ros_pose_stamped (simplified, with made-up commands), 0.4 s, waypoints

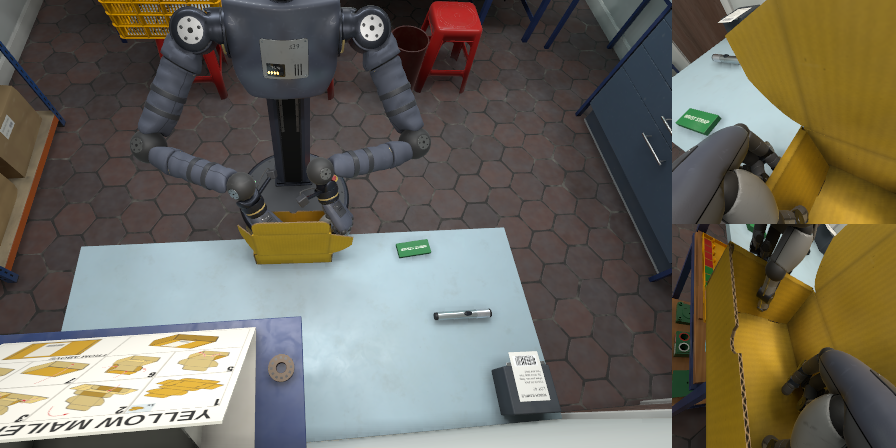R 503 -54 17, 10 -8 -99, 65 76 1, 30, tips 13 14 124, 14 76 125, 6 43 71, -10 40 64, -21 40 57. L 514 102 33, 21 -24 -95, -64 -76 5, 19, tips 17 -18 124, 16 -60 124, 6 -43 72, -10 -40 64, -21 -39 58. Base. Camera 984 15 1071, -45 9 -89, 9 99 6
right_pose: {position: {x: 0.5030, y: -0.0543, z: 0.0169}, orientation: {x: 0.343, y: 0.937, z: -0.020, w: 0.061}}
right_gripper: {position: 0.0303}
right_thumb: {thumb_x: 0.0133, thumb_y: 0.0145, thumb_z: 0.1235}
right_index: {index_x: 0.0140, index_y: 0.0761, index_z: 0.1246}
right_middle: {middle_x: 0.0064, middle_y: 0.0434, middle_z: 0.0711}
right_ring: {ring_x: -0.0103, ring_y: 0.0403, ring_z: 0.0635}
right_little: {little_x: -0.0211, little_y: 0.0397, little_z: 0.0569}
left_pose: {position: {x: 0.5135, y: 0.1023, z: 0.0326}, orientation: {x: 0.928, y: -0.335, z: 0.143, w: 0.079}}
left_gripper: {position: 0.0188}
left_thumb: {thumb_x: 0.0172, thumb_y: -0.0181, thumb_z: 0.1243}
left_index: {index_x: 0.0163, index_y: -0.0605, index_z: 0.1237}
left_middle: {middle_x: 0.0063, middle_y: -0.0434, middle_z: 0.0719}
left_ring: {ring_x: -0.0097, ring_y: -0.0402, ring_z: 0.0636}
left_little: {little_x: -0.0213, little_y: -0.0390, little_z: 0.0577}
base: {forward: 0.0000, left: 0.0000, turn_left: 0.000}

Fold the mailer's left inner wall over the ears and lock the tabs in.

right_pose: {position: {x: 0.5022, y: -0.0566, z: 0.0049}, orientation: {x: 0.342, y: 0.938, z: -0.019, w: 0.059}}
right_gripper: {position: 0.0279}
right_thumb: {thumb_x: 0.0153, thumb_y: 0.0176, thumb_z: 0.1241}
right_index: {index_x: 0.0155, index_y: 0.0759, index_z: 0.1252}
right_middle: {middle_x: 0.0064, middle_y: 0.0434, middle_z: 0.0719}
right_ring: {ring_x: -0.0105, ring_y: 0.0404, ring_z: 0.0635}
right_little: {little_x: -0.0206, little_y: 0.0397, little_z: 0.0567}
left_pose: {position: {x: 0.5164, y: 0.1007, z: 0.0324}, orientation: {x: 0.929, y: -0.344, z: 0.114, w: 0.074}}
left_gripper: {position: 0.0011}
left_thumb: {thumb_x: 0.0175, thumb_y: -0.0468, thumb_z: 0.1162}
left_index: {index_x: 0.0223, index_y: -0.0275, index_z: 0.1087}
left_middle: {middle_x: 0.0063, middle_y: -0.0435, middle_z: 0.0670}
left_ring: {ring_x: -0.0097, ring_y: -0.0402, ring_z: 0.0587}
left_little: {little_x: -0.0209, little_y: -0.0399, little_z: 0.0538}
base: {forward: -0.0001, left: 0.0000, turn_left: 0.000}
